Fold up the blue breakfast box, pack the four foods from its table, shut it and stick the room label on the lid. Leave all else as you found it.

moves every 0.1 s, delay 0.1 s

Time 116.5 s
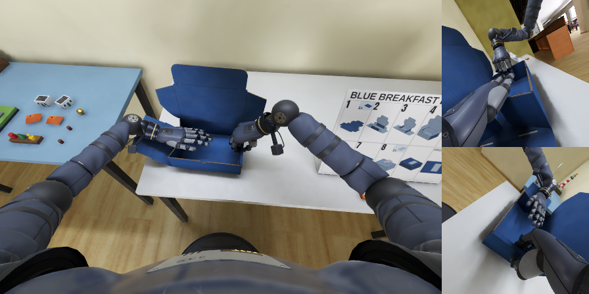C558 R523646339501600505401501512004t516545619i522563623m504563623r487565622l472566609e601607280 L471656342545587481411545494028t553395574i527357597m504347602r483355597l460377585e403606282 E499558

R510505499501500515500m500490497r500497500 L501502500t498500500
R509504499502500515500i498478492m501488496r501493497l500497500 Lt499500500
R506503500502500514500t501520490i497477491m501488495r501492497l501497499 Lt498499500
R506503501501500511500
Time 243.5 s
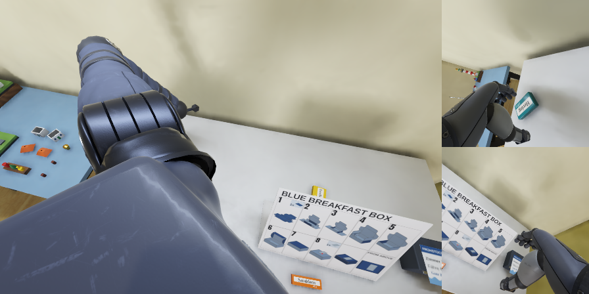C558 R623609231505600503531495595085t515497624i521597626m504597625r488598622l472598606e587581134 L428682393473594479561499421079t515500625i521406626m504406625r487405621l473406607e432566353 E557558

L479500512
L490500506501500501500
hold
hold
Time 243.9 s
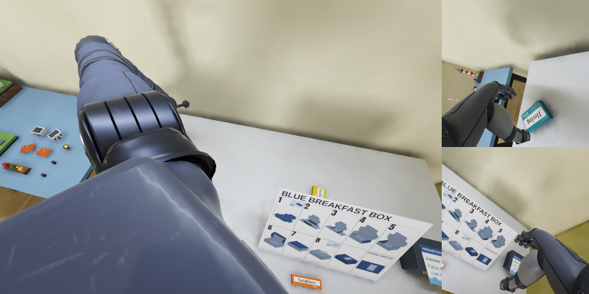C558 R623609231505600503531496595085t515497624i521597626m504597625r488598622l472598606e587581134 L424682396473594479561500421079t515500625i521406626m504406625r487405621l473406607e432566353 E557558

L499509496i500499500r500501500e503506500
L497520493t500495500i500501500m500501500r500502500l500501500e503517497
L497525494t500498500i500502500m500502500
L496526495t500495500
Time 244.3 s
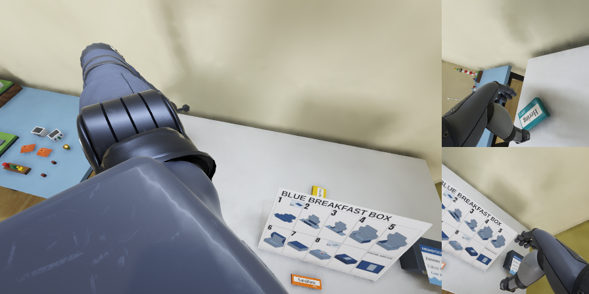C558 R623609231505600503531495595085t515497624i521597626m504597625r488598622l472598606e587581134 L423689393473594479561500421076t515498625i521407626m504407625r487407621l473409608e433572352 E557558

L499523497t500488501i500506501m500505500
L500520499t499501500i500501500m500501500
L500515500
L500510499
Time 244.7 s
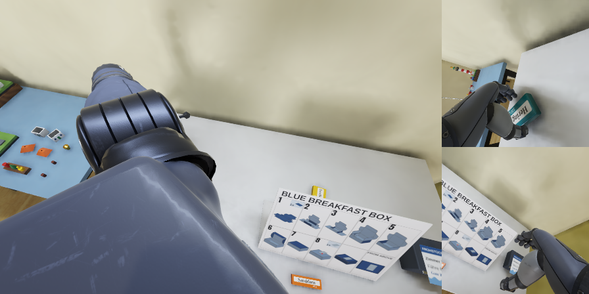C558 R623609231505600503531496595085t515497624i521597626m504597625r488598622l472598606e587581134 L422698393473594479561500421071t515495625i521409626m504409625r487407621l474410609e434582349 E557558

L500505500
hold
hold
Lt501497500i500503500m500504500r500505500l499503500
Lm500505500r500506500
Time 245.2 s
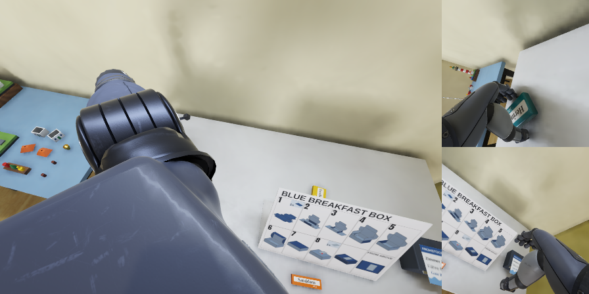C558 R623609231505600503531496595085t515497624i521597626m504597625r488598622l472598606e587581134 L422700393473594479561500421073t515497625i521409626m504409625r488408621l474412609e435583348 E557558

Lt500496500i500504500m500505500r500506500l499501500
Lt500496500i500504500m500504500
Lt500496500i500504500
Lt500498500i500501500m500501500r500501500
Lt500491500i500504500m500503500
Lt501484499i500508500m500505500
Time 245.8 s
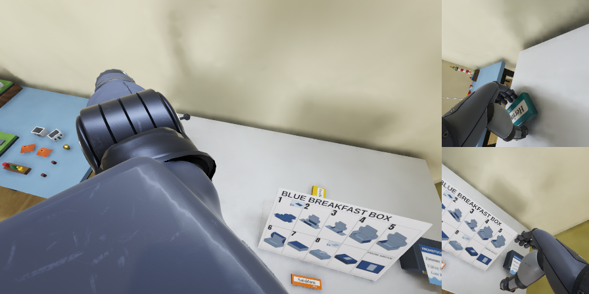C558 R623609231505600503531496595085t515497624i521597626m504597625r488598622l472598606e587581134 L422700393473594479561500421062t515491625i521413626m504415625r488414621l474416611e435583348 E557558

Li500509499m500506499r500507500l499503499
Lt501485497i500511499m500508499r500510500l499506499
Lt500485497i500510499m500509499
Lt500483497i500512499m500510499r500502500l499504499
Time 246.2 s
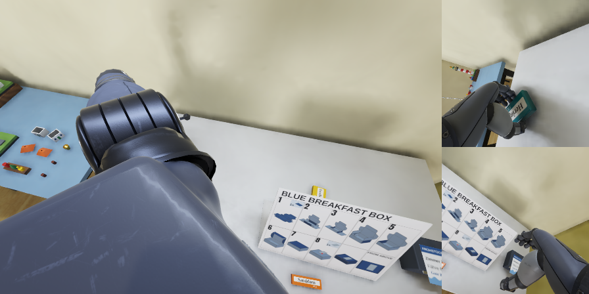C558 R623609231505600503531496595085t515497624i521597626m504597625r488598622l472598606e587581134 L422700393473594479561500421047t516482624i520419625m504420625r487421621l473421610e435583348 E557558

Lt500482496r500501500l500503499
Lt500481496
L500499500i500510499l500501500
L500496500
L500490500
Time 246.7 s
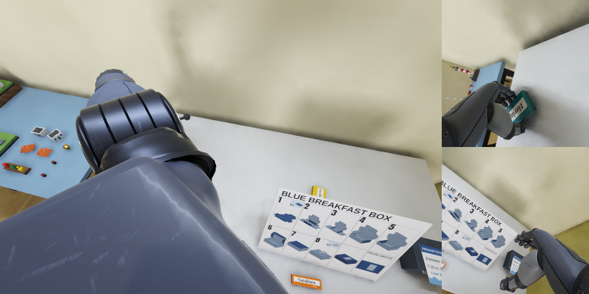C558 R623609231505600503531496595085t515497624i521597626m504597625r488598622l472598606e587581134 L422699393473594479561500421047t516482624i521420625m504420626r487421621l473425609e434583348 E557558

L500481500
L499474500
L499470500
L500470500
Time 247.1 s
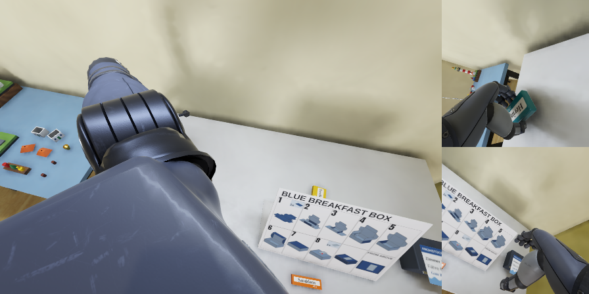C558 R623609231505600503531496595085t515497624i521597626m504597625r488598622l472598606e587581134 L422691393473594480561501421047t516482624i521420625m504420626r487421621l473425609e432571352 E557558

L500476500
L500483499
L500491500
L500497500
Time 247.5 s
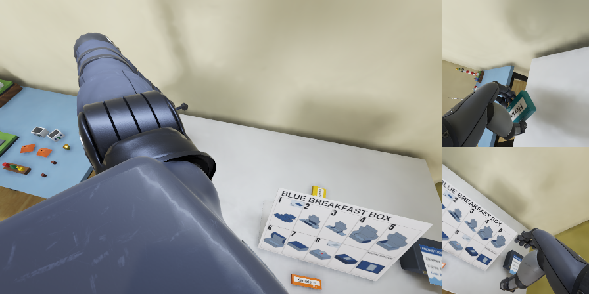C558 R623609231505600503531496595085t515497624i521597626m504597625r488598622l472598606e587581134 L422681393473594480561501421047t516482624i521420625m504420626r487421621l473425609e432563354 E557558

hold
hold
L508499497
L519499493t499482496m500509498r500502500
